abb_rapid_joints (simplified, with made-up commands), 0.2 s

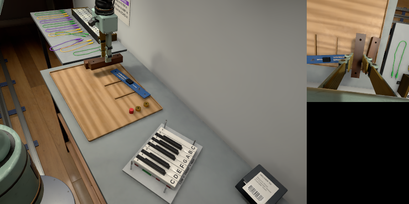R joints -22 31 112 0 37 28, 674 256 104, 1 0 -100, 11 99 1, 38. Torso joints 25. Base. Camera 142 -604 732, 55 48 -69, 74 -66 13
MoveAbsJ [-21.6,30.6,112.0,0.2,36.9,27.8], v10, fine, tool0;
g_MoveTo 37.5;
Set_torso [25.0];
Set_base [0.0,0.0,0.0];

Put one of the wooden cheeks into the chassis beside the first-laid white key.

MoveAbsJ [-20.1,27.0,112.7,0.2,39.8,28.3], v300, fine, tool0;
g_MoveTo 27.9;
Set_base [0.0,0.1,0.0];
